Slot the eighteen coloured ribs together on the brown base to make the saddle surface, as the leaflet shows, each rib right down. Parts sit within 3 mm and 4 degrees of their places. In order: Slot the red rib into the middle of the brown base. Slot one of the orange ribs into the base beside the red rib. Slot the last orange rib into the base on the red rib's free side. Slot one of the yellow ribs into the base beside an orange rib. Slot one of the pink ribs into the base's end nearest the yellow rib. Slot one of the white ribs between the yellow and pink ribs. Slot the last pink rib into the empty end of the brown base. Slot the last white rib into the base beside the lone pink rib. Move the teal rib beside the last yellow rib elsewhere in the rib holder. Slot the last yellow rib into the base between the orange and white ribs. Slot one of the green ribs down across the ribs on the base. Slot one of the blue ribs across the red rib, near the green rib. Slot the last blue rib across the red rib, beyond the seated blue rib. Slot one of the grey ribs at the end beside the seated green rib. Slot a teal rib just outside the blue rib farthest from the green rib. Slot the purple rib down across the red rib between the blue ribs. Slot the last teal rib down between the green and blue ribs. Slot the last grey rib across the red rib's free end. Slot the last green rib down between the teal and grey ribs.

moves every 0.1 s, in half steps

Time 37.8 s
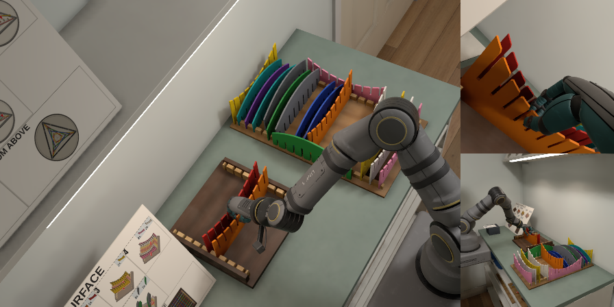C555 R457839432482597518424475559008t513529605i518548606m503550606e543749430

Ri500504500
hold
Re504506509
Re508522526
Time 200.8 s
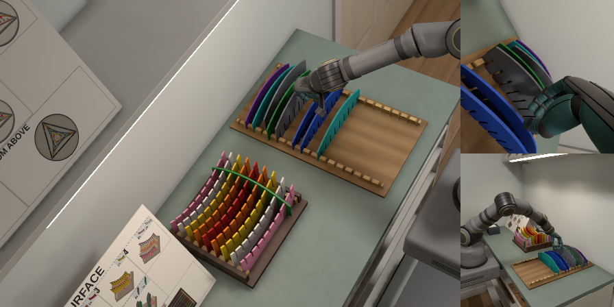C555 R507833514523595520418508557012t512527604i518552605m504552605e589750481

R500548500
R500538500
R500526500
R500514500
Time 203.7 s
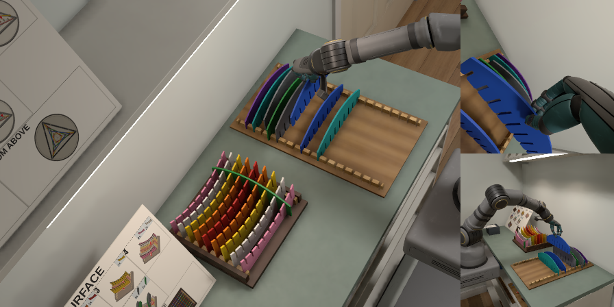C555 R507808513519595525416502554000t512532604i517544605m504545605e595742474

R474426459502474502500e517488487
R465460447502466502500e507496497
R458486440500462500500e499506506
R457498435500458500500e495510511
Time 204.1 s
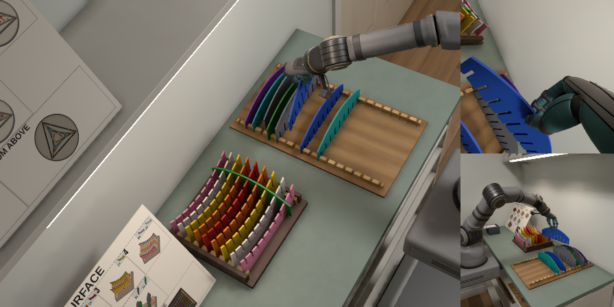C555 R501801503512595529407501536000t512532604i517544605m504545605e597740473

R455502435500458500500e491514514
R455502433500458502500e488516516
R455502433500458502500e485520519
R455502435500458500500
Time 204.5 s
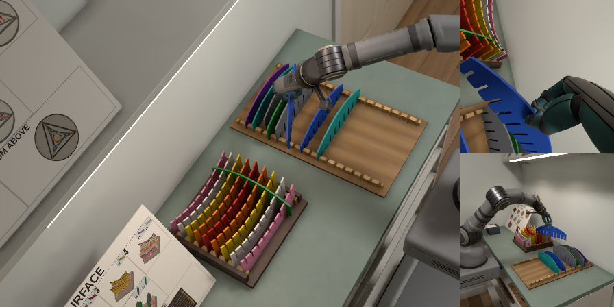C555 R493802492504595532401500511000t512532604i517544605m504545605e595743475

R455502435500458500500
R457502435500458500500
R457502435500458500500
R457502435498458502500
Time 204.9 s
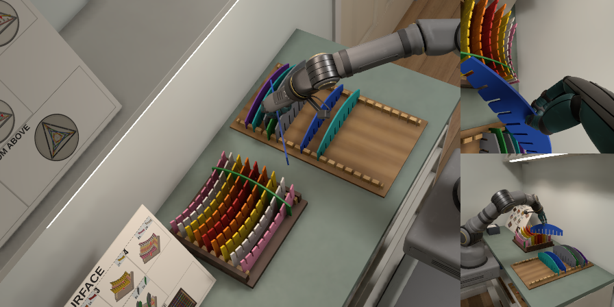C555 R485802480496595532401501485000t512532604i517544605m504545605e590747478

R455502435498458502500
R455502435498458502500e459542520
R455502435500456500500
R457502435500458500500
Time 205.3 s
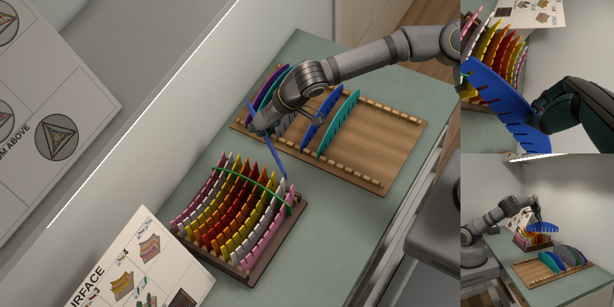C555 R476803468488595529408501460000t512532604i517544605m504545605e583754481

R457500435500458500500
R457502435500458502500
R455502435500458502500
R457502437500458502500
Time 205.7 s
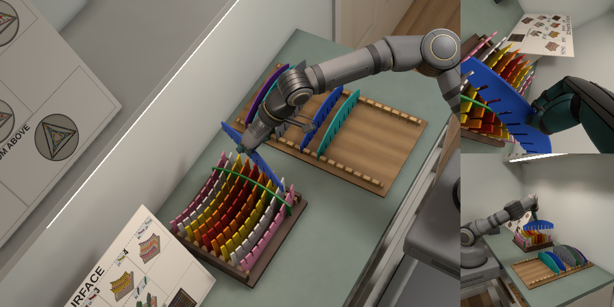C555 R468803456481595525422500438000t512532604i517544605m504545605e574760481

R460502440500460500500
R463502447500464500500e444540484
R467502454500470500500
R473508463500476502500t500511496i500492497m500497499
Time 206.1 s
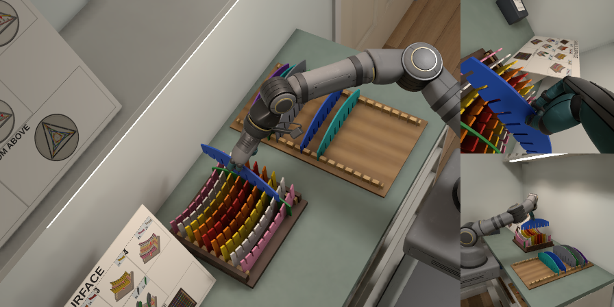C555 R462804447476595521436501423000t512532604i517544605m504545605e564766478

R481516473500482502500
R488522481500486502500
R494518489
hold
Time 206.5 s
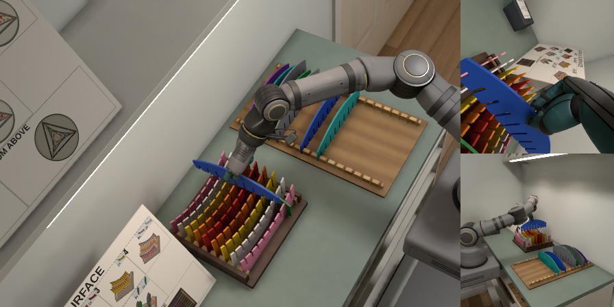C555 R459807443474595519443500418000t512533604i518544605m504546605e560770476

R500502500
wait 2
R502500500498502502500
R502502500495504505500
R502502502492504507500
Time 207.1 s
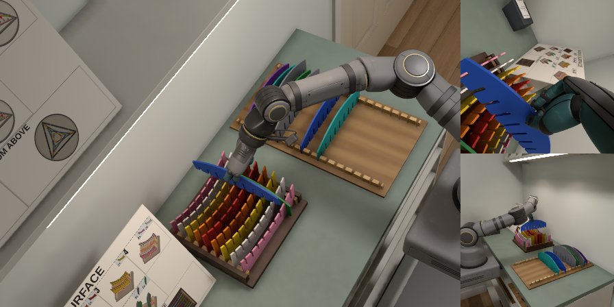C555 R459807443473595518442499419000t512533604i518544605m504546605e561770477

R502504502490504508500
R502508502490506508500t502511496m500496498
R502514502490506508500
R502522502
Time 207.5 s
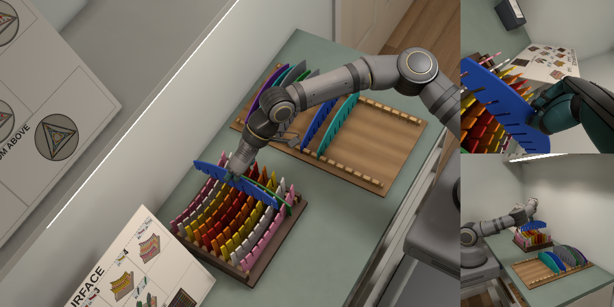C555 R459809443469594513440491421000t512533604i518544605m503546605e563772479

R502530502497502503500
R502534502
R502534500
R502532500
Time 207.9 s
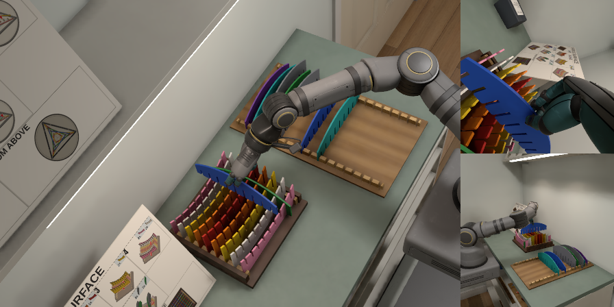C555 R459815443468594512439489421000t512533604i518544605m503546605e564774481

R502532500
R502532500e497518503
R500532500e499520504
R500532500
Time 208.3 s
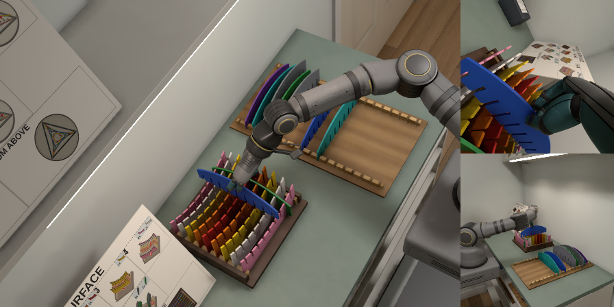C555 R460821443468594512439489421000t512533604i518544605m503546605e564777481

R500530500
R502528500
R502526502
hold
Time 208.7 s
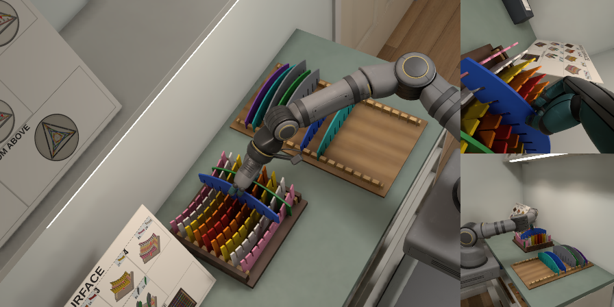C555 R459826443468594512439489421000t512533604i518544605m503546605e564779482

R502508502
R500500500
hold
hold
hold
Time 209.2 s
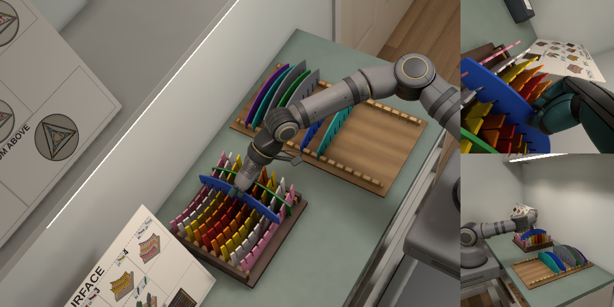C555 R459827443468594512439489421000t512533604i518544605m503546605e563779482

R500502502498496500500
R500504502
R500508500
R502512500
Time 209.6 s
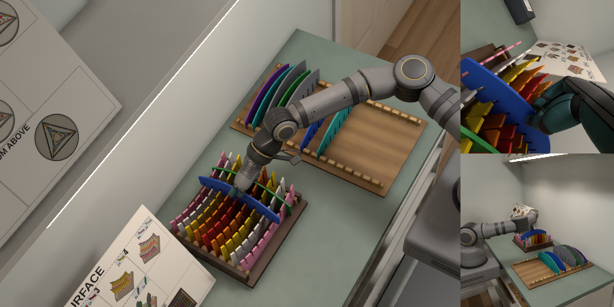C555 R459828443468594511440489421000t512533604i518544605m503546605e563780482

R502512500
R502512502
R500512502
R500512500t503511497m500495498
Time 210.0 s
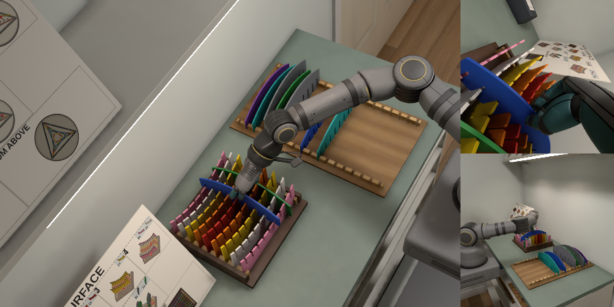C555 R459830443468594511440489420000t512533604i518544605m503546605e563781482

R500512500
R502512500
R502514500
R502514500
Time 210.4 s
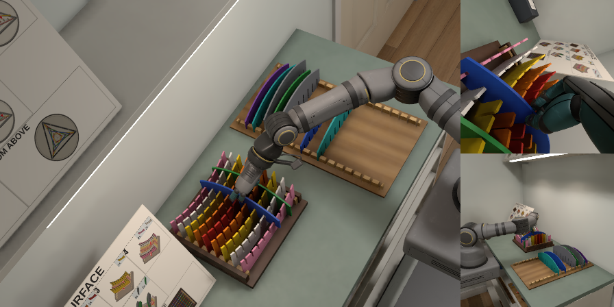C555 R459833443468594511440489420000t512532604i518544605m503545605e563782482

R502512500
R500512500
R500512502
R500510502
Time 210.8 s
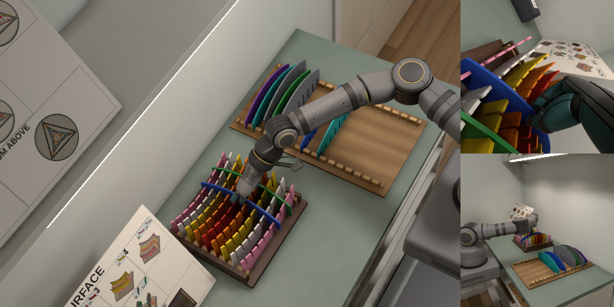C555 R459835443468594511440489420000t512532604i518544605m503545605e563783482

hold
hold
Rt502509497i499494498m501497499
R502502500500500500500t501503499i500498499m500499499
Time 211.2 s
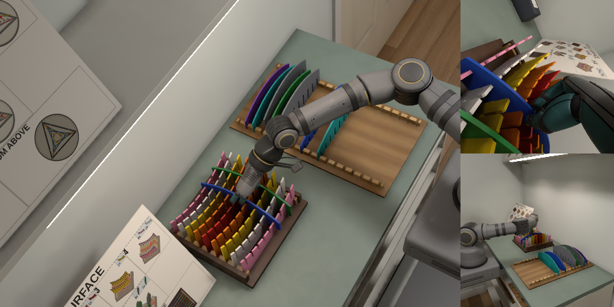C555 R459835443467594511440489420000t512532604i518544605m503545605e563783482

Rt500499500i500501500m500501500
Rt500499500i500501500
R500502502t500499500i500502500m500502500
Rt500498500i500503500m500503501
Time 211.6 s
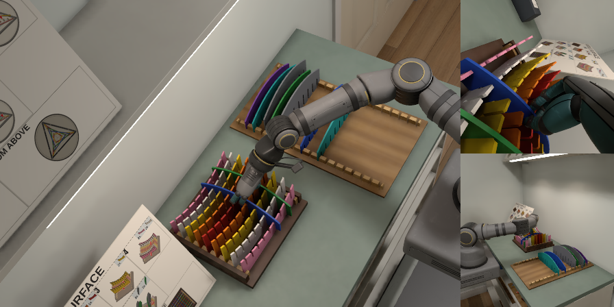C555 R459836443467594511440489420004t512530605i518546605m503546605e563783482

Rt500496500i500506500m500507501
Ri500506500m500508501
Rt501498500
Rm500505501
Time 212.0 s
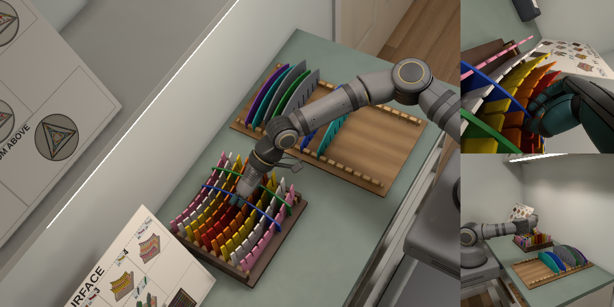C555 R459836443467594511440489420013t512527605i518552605m503553605e563784482

Ri499501500
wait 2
Rm500501500
hold
Rm501500500
Rm501499500
hold
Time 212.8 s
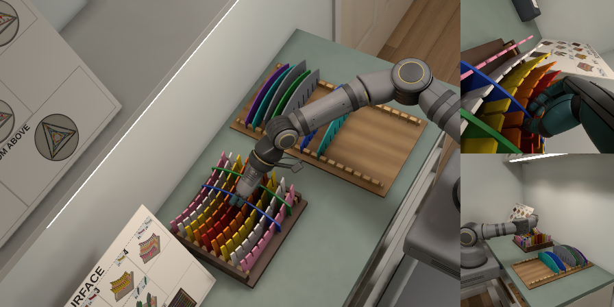C555 R459836443467594511440489420014t513526605i517552605m504554605e563784482

Rm500499501
Rm500499501
R502496502m499498500
R500482500
R500462502e502490500
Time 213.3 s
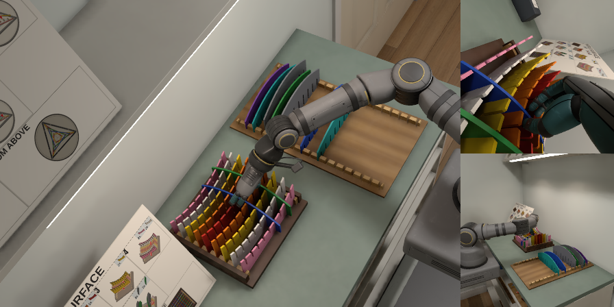C555 R459835443468594511440489420013t513526605i517552605m503552605e563783482

R502432502500502500500e508478502
R508414510500506500500e514462503
R520420523500514500500
R533438538500524498500
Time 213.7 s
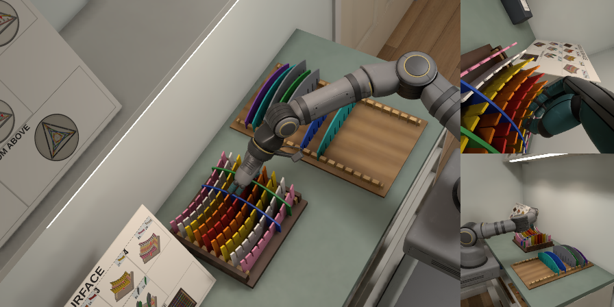C555 R460823445468594512438489423013t513526605i517552605m503552605e565777483

R542466550500534498500
R548484560500540498500
R552496563500542498500
R553498565500542498500e561440501
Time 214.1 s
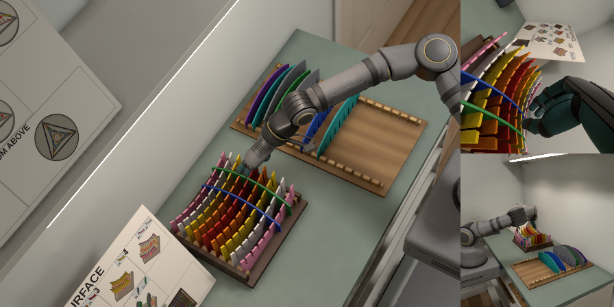C555 R468818455472594519422490438013t513526605i517552605m503552605e575766485

R555500565498542498500
R553500567498542498500
R553500567498544498500
R553500567501544496500
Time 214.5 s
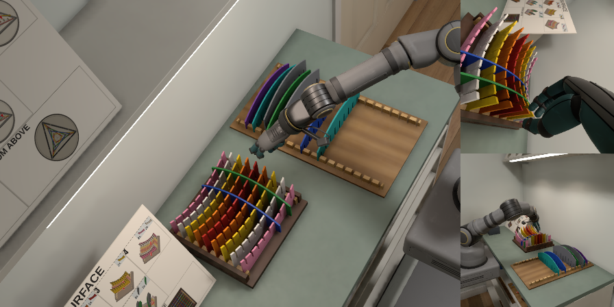C555 R478818466479594525409490460013t513526605i517552605m503552605e585755483

R553500565501544496500e539448472
R553498565501542496500
R553500567498542498500
R553500567498544498500
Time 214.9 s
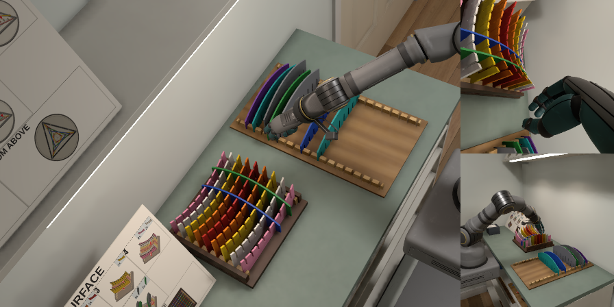C555 R487818478488595529401492485013t513526605i517552605m503552605e592747478

R551500567498544498500
R551498567500544498500e523474479
R551498567500542498500
R552500569500542498500
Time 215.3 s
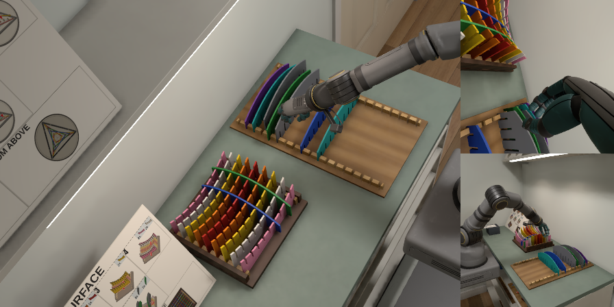C555 R497818490497595531401493512013t513526605i517552605m503552605e596742474

R552500569498542498500
R553500567498544498500
R551502567498544498500
R549510564498542498500e507498497
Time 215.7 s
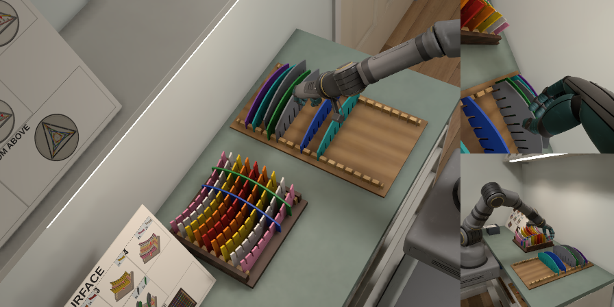C555 R506818502506595530407494537013t513526605i517552605m503552605e598739471

R541538554498534498500e499512514
R533566544500526498500e490526528
R519574525500516498500
R510564512
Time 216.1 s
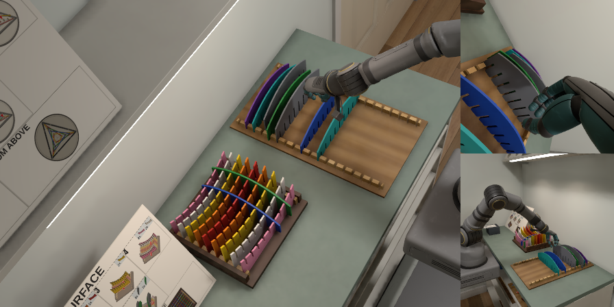C555 R513827510512595527415495553013t513526605i517552605m503552605e597743475

R503538503
hold
hold
hold
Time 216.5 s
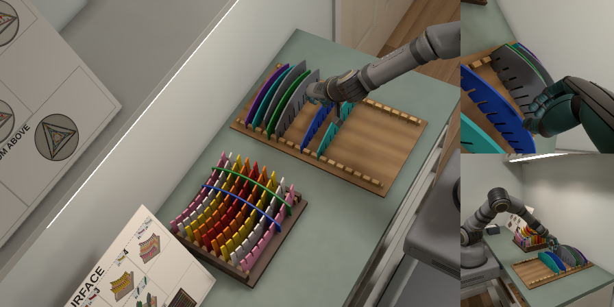C555 R513832510512595527416495554013t513526605i517552605m503552605e596745477

R498512500
R498524502
R500534502
R500536502
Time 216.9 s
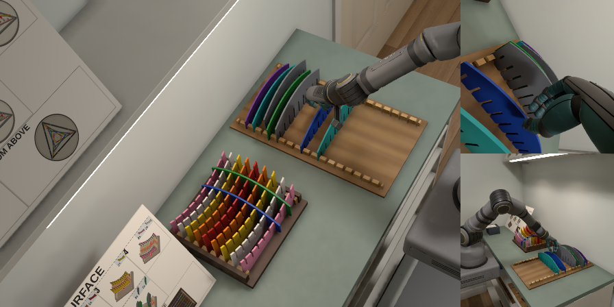C555 R513836510512595527416496554013t513526605i517552605m503552605e595747478

R500532500
R500524500
R500514500
hold
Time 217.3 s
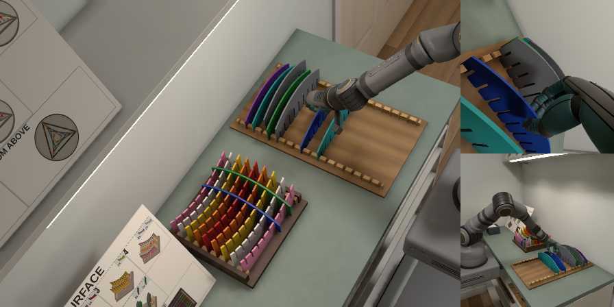C555 R513840510512595527416495554013t513526605i517552605m503552605e594749481

hold
Rt500503500i500497500m500497500
Rt500505500i500495500m500495500
Rt500505500i500495500m500495500
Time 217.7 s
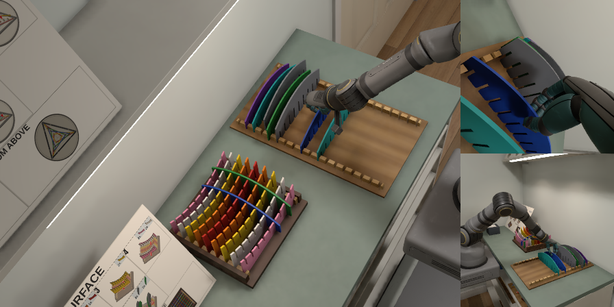C555 R513841510512595527416495554006t513530605i517549605m503548605e594749481

Rt500505500i500495500m500495500
Rt500505500i500495500m500495500
Rt500503500i500495500m500499500
Rt500505498i500498499m501499499
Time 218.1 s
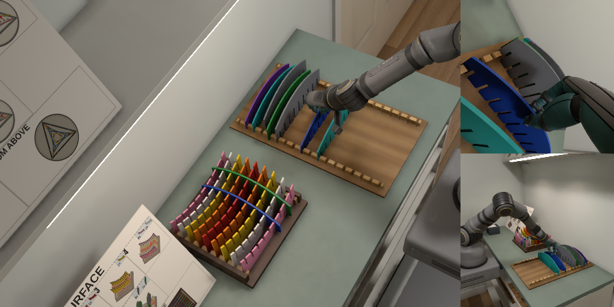C555 R513840510512595527416495554001t513532605i518545606m503546606e594749481

Rt501509496i500496497m501497498
Rt501512495i500494496m500496497
Rt501511496m500496498
Rt501512496i499492497m500495498
Rt501511496
hold
